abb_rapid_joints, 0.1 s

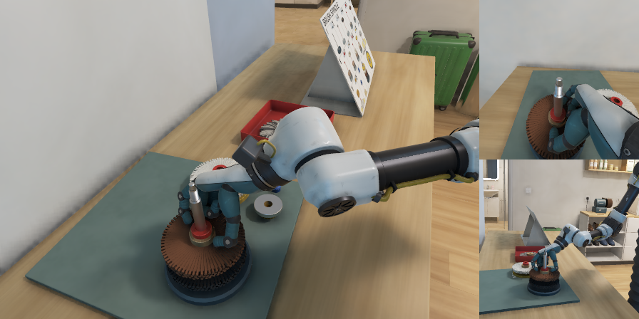R joints 4 22 87 3 -45 73, 522 -403 867, 46 32 -83, 57 -82 1, 35, tips 16 13 111, 16 81 112, 6 44 66, -10 41 58, -22 41 52. Torso joints 435. Base. Camera 513 -91 1250, -15 -77 -62, -97 24 -6
MoveAbsJ [3.9,22.3,86.8,3.3,-44.8,73.2], vmax, fine, tool0;
g_MoveTo 34.6;
Set_thumb [15.6,12.8,111.5];
Set_index [16.0,81.0,112.3];
Set_middle [6.3,43.8,65.7];
Set_ring [-9.8,40.8,57.8];
Set_little [-21.8,40.7,52.1];
Set_torso [435.4];
Set_base [0.0,0.0,0.0];

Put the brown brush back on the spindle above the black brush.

MoveAbsJ [1.5,24.8,90.3,5.0,-46.2,74.6], vmax, fine, tool0;
g_MoveTo 42.7;
Set_thumb [12.6,7.8,117.5];
Set_index [15.0,87.0,119.3];
Set_middle [6.3,43.8,71.6];
Set_ring [-9.8,39.8,61.8];
Set_little [-20.7,38.7,56.1];
Set_base [0.0,0.1,0.0];
